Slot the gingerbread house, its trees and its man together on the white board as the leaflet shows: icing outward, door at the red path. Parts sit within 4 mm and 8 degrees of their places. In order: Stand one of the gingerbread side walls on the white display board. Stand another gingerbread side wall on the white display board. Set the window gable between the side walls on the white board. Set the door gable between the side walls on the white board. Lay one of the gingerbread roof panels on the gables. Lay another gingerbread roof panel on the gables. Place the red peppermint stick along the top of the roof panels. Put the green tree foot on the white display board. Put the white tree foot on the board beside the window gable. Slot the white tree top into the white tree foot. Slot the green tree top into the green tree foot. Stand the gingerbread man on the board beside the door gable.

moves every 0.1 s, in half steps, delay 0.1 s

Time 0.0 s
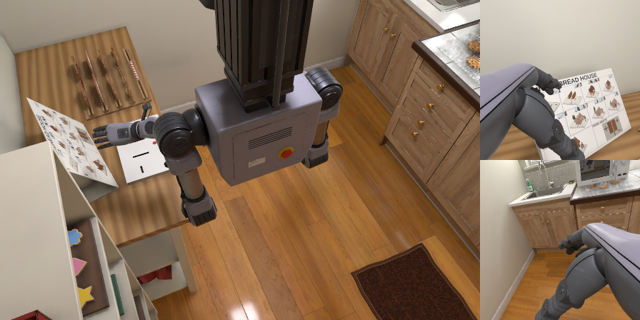C555 R559812585478567571595499531096t515488623i526605624m505606625r484606622l460602603e566796465 L383783481452574547587534536096t515512623i526395624m505394625r484394622l460398603e467795407

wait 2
Rr501490501l500498501
Rr504458494l505476507
Rr505437467l511447495
Rr504449447l512439467
Rr501477457l507461453
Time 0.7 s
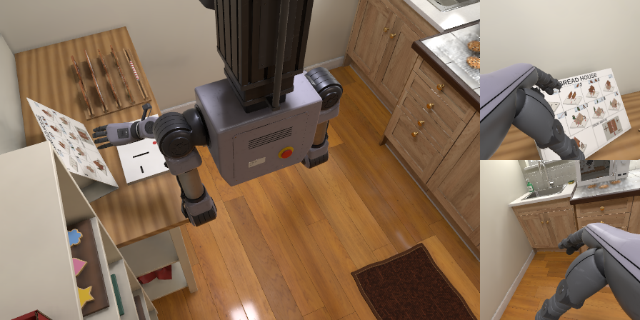C555 R559812585478567571595499531096t515488623i526605624m505606625r488563614l466575610e566796465 L383783481452574547587534536096t515512623i526395624m505394625r484394622l460398603e467795407

Rr500496479l502489465
Rr500499493l499502485
Rr500500495l500501494
R504500497498498498500t500503501i500499500m500498500 L502500500500504502500
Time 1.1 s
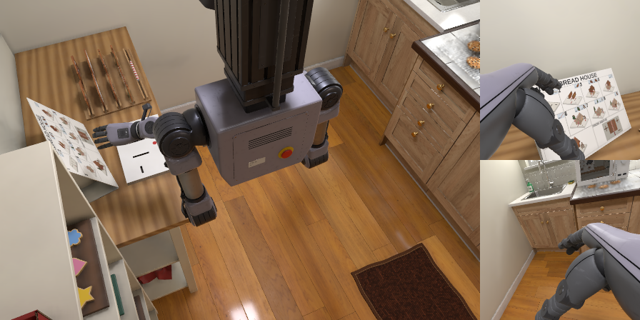C555 R559812584478567571595499531096t515488623i526605624m505606625r489539570l473537563e566796465 L383783481452574547587534536096t515512623i526395624m505394625r484394622l460398603e467795407

R510498496495494493500t500508502i500496501m500496500r500500497l500500497 L504500501502510502500
R517496491490492487500t500503501i500497501m500497500r500500499l500500499 L510502500503518504500
R524494488487488484500t500507502i500494502m500495501 L514506500503524506500
R530494485485484480500t500515503i499489502m500491501r500501498l500500498 L523514494503530504500
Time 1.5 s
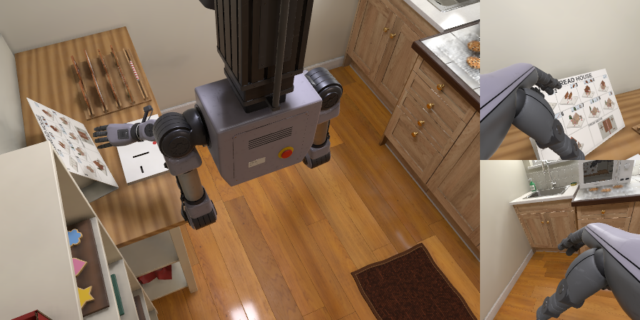C555 R561812583479571567594495534095t515493625i526602625m505603625r489540566l473538559e568795465 L384783481454573551589535530096t515512623i526395624m505394625r484394622l460398603e467794402

R532494485482484479500t500501500i500498500m500497500r500501500l500500501 L533522491502534502500
R532494485480482477500t500499499i500500499m500497500r500500501l500500501 L540528485502536500500
R532494485482482477500i500502498m500500499 L545530480502536498500
R534494484482482477500t500500498i500498499m500496499 L553532475501536494500
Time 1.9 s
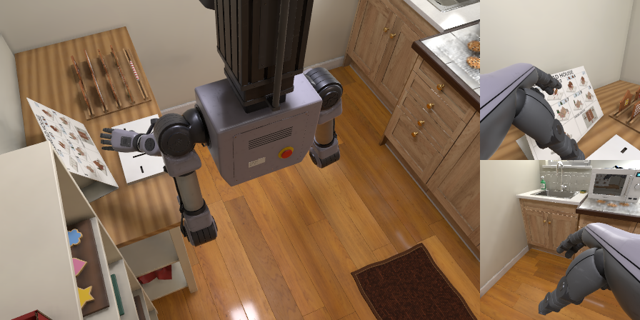C555 R568811579483582554587486547084t515498626i525597626m505598626r489540565l473537559e577794465 L391787479467571562593536507096t515512623i526395624m505394625r484394622l460398603e468789385

R534496484480482477500t500502499i500497499 L558534470501534492500
R532494487480482477500t500503500i500495500m500495500 L562530468500532490500
R532494485482484477500t500504500i500497500m500498500 L557524466500530488500
R534494482482484475500t500516501i499492501m500492500r500500498l500500498 L550518470502526489500
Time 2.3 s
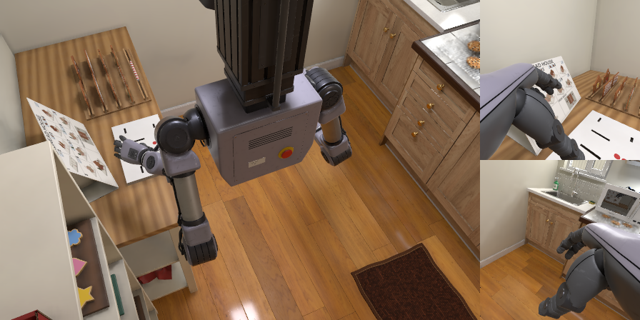C555 R575810576492591540576480561080t515499624i525593625m505594625r489540566l473538560e587791466 L404794474488572568594531483096t515512623i526395624m505394625r484394622l460398603e470777365

R530496483482482477500t500501500i500498500m500498500r500500499l500500499 L535512478503516491500
R530496487482482479500t500501500i500495500m500496500r500501500l500500501 L520508489499508494500
R532494487480482477500t500500499i500496499m500496500r500500501l500500501 L510504496500504498500
R532494485480482477500t500502499i500495500m500495500
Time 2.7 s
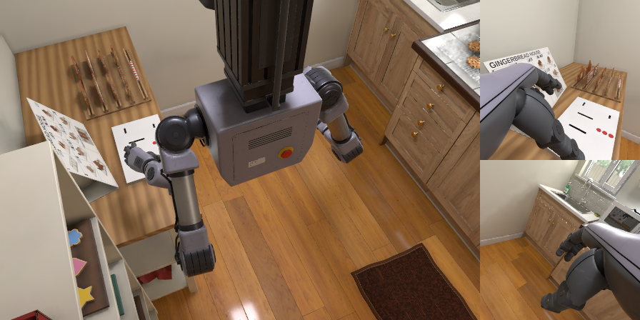C555 R583809571505596527563476574069t515505625i524588625m505589625r489540565l473537559e597787466 L413797468502572569592525471096t515512623i526395624m505394625r484394622l460398603e470768355

R532496483480482477500t500504500i500495500m500495500
R532496483482484477500t500505500i499494500m500495500
R532496485482484477500t500506500m500495500
R532498485480482477500i500495500m500495500
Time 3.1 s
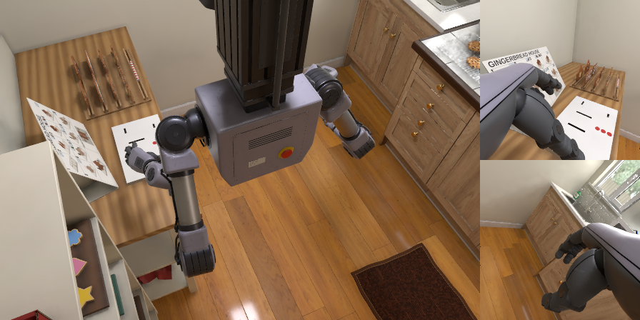C555 R591808567521597513546479586056t515510624i524580625m505582625r489540566l473538560e607781467 L413797468502572569592525470096t515512623i526395624m505394625r484394622l460398603e469768354

R532496485480482477500t500505500i500496500m500495500
R530498483482482477500t500504500i500495500m500495500
R530498483482482477500t500505500i500496500m500495500
R532498483482484479500t500504500i500496500m500495500
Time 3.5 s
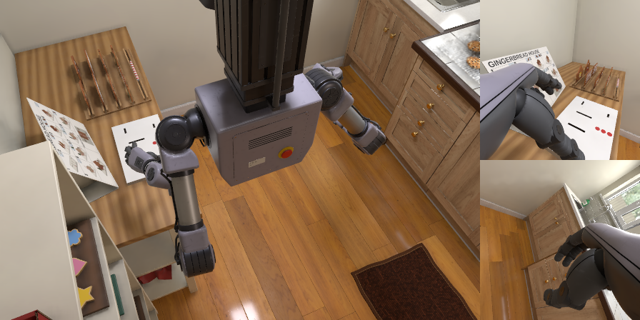C555 R598808563535593504532484593046t515515624i523576625m505576625r489540566l473538560e613776467 L413797468502572569592525470096t515512623i526395624m505394625r484394622l460398603e469768354

R532496483482484477500t500504500i500496500m500495500
R530498483482484479500t500504500i500496500m500495500
R526500484483484481500t500504500i500496500m500496500
R522498488485486484500t500504500i500496500m500497500 L500500500
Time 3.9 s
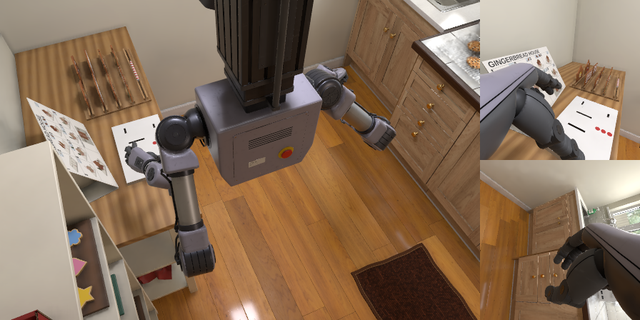C555 R605807559551586497518493598035t515520624i523571625m505570625r489540566l473538560e620770467 L413797468502572569592525470096t515512623i526395624m505394625r484394622l460398603e469768354

R515500491490492487500t500504500m500498500
R508500497495496493500t500504500
R502500498t500504500i500499500m500498500
Rt501512497i500494499m500494498r500500498l500500498
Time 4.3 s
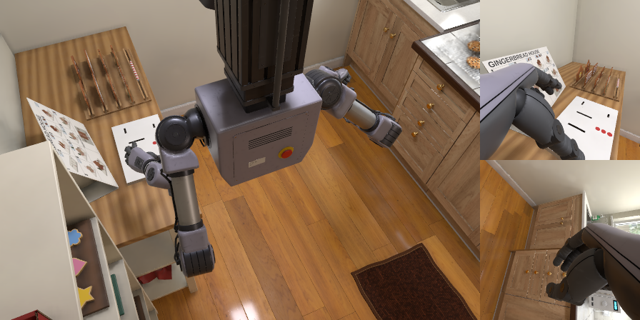C555 R609807557559580494510500599027t515525624i522567625m505567625r489540566l473538560e623767467 L413797468502572569592525470096t515512623i526395624m505394625r484394622l460398603e469768354

Rt500501500i500500501m500500501r500501500l500500501
Ri500501501m500502501r500500501l500500501
Rm500503501r500500501l500500501 B500501499
Ri500501500 B501502496
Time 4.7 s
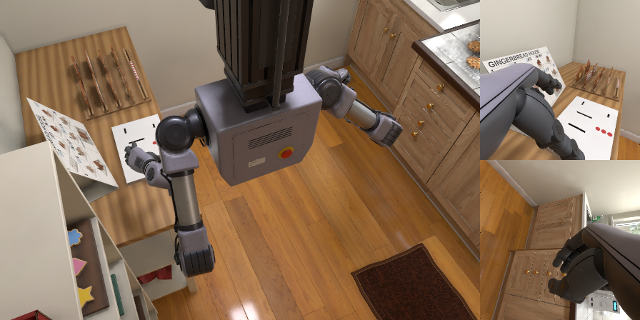C555 R609806557559580494510500599021t516529624i522565626m505565625r489540566l473537560e623767467 L413797468502572569592525470096t515512623i526395624m505394625r484394622l460398603e469768354

B503503491
B505505487
B506507483
B507510478
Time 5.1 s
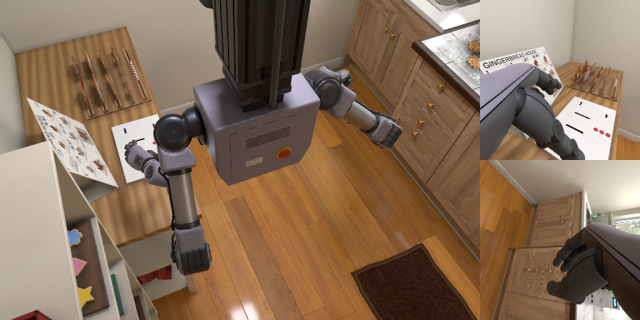C555 R611806555559580493513500599024t515527624i522566626m505566625r489540566l473538560e622767465 L413797471504572569591525468096t515512623i526395624m505394625r484394622l460398603e466768356

B509511474
R500500500 B510513470
B511514466
B512515463
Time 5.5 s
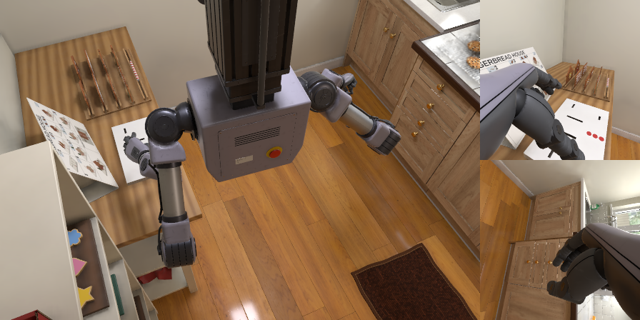C555 R615806548558580488520500598024t515527624i522566626m505566625r489540566l473538560e619766457 L410797481509572569589525461096t515512623i526395624m505394625r484394622l460398603e454768361

B514517459
B516519455
B517520452
B518522447
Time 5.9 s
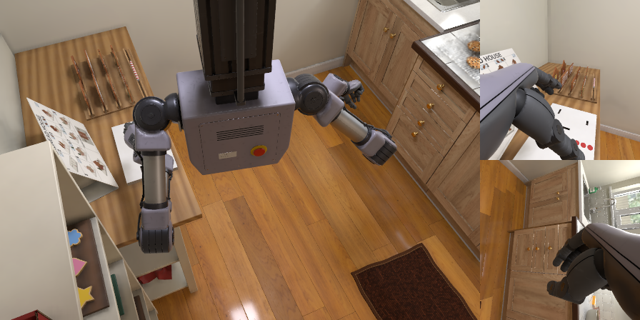C555 R619807537556581481532500595024t515527624i522566626m505566625r489540566l473538560e613766447 L408797496518572567583525450096t515512623i526395624m505394625r484394622l460398603e437768372

B519523444
B520524440
B521525439
B523526436
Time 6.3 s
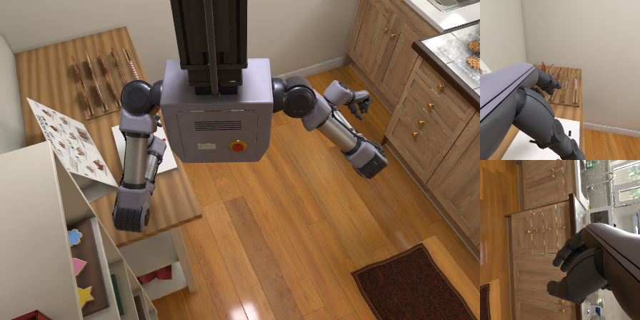C555 R624807521552581472548500588024t515527624i522566626m505566625r489540566l473538560e602766433 L409797517529572563573525437096t515512623i526395624m505394625r484394622l460398603e416768390

B524527433
B525529429
B525530428
B526531424
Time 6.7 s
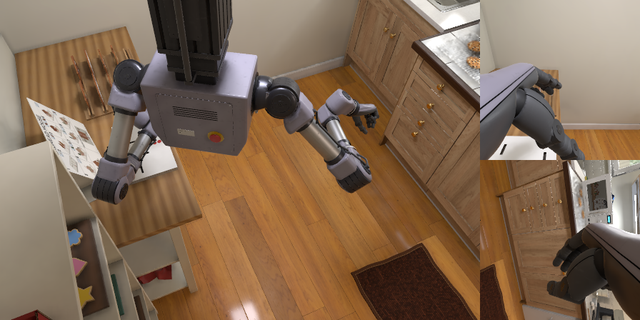C555 R626806502545581462565500576024t515527624i522566626m505566625r489540566l473538560e586766420 L414797542541572555559525423096t515512623i526395624m505394625r484394622l460398603e395768416

B527530424
B528531421
B529533419
B529534417
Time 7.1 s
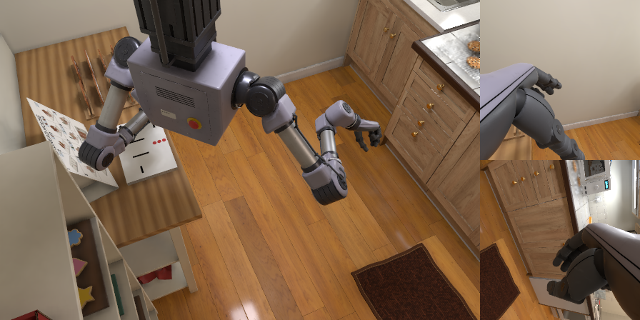C555 R623806480535581452581500558024t515527624i522566626m505566625r489540566l473538560e565766409 L427798568553572544539525412096t515512623i526395624m505394625r484394622l460398603e379768450

B529534416
B530534415
B530533417
B530534416
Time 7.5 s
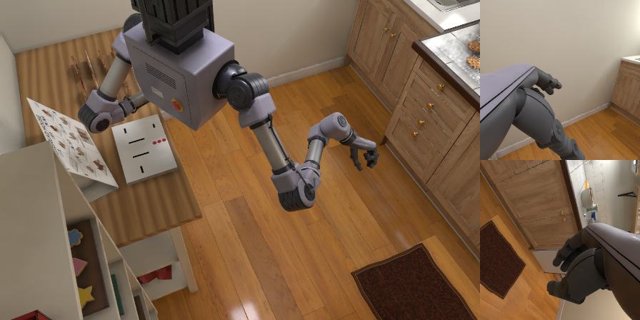C555 R613807456521581445593500536024t515527624i522566626m505566625r489540566l473538560e540766403 L446798592563572529515525404096t515512623i526395624m505394625r484394622l460398603e370768491

B531534414
B531535412
B531535413
B530534416
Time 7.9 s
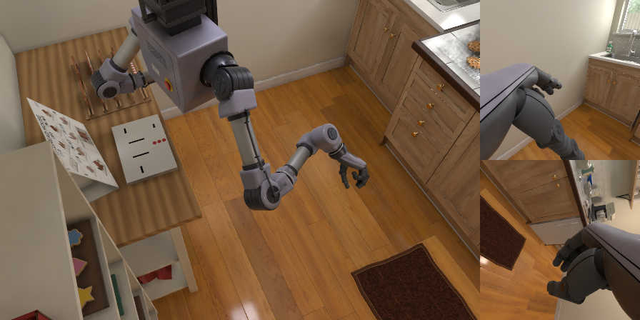C555 R598807436506581441600500510024t515527624i522566626m505566625r489540566l473538560e513766404 L473797611568572512489526404096t515512623i526395624m505394625r484394622l460398603e372768533

B530534416
B530534416
B530533416
B529533417
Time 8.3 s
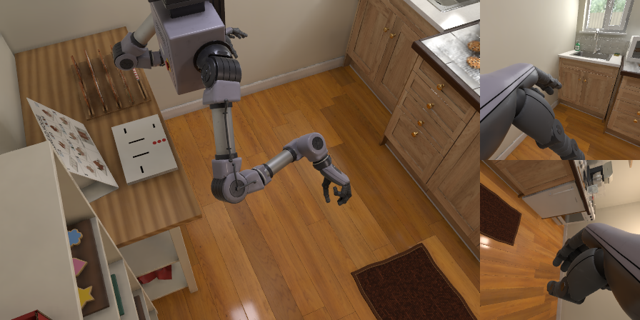C555 R579807421490581442599500484024t515527624i522566626m505566625r489540566l473538560e488766412 L502798622569572494465525410096t515512623i526395624m505394625r484394622l460398603e385768573

B529533418
B528532421
B527531422
B526530426
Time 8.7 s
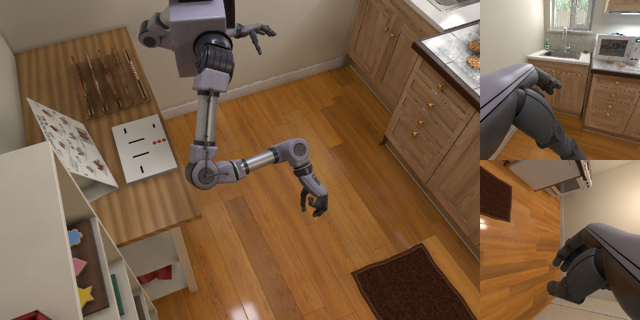C555 R557807411476581446591500460024t515527624i522566626m505566625r489540566l473538560e467766425 L533798625565572477443525422096t515512623i526395624m505394625r484394622l460398603e408768607

B525529429
B525528430
B524527432
B523527434
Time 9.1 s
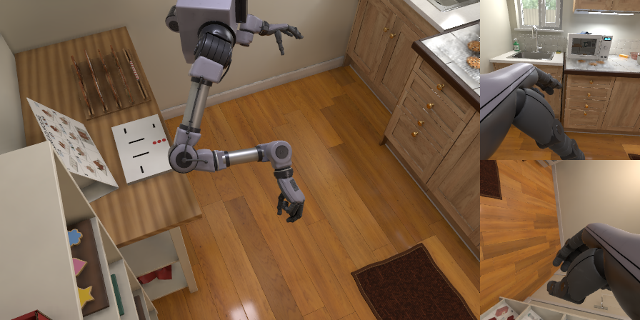C555 R535807408465581453580500440024t515527624i522566626m505566625r489540566l473538560e451766442 L561797622558572463427525436096t515512623i526395624m505394625r484394622l460398603e434768632

B521526437
B520524441
B519523445
B518522447
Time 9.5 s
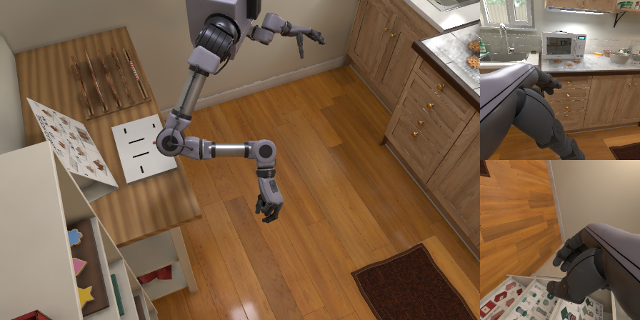C555 R514807409455581461565500424024t515527624i522566626m505566625r489540566l473538560e439766462 L586798612549572451415525454096t515512623i526395624m505394625r484394622l460398603e468768651

B517521450
B516519453
B515518457
B513516462
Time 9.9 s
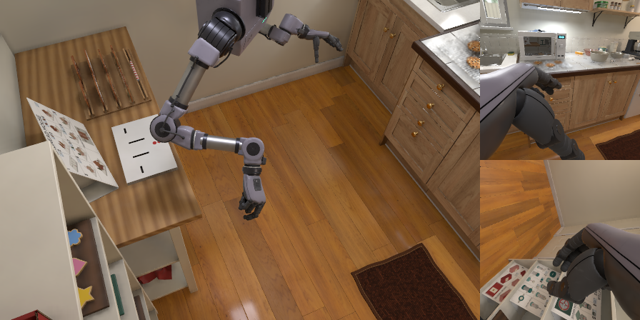C555 R501807412450581469553500415024t515527624i522566626m505566625r489540566l473538560e434766476 L602797602541572444409525467096t515512623i526395624m505394625r484394622l460398603e490768659

B512514465
B510512470
B508511474
B507510477
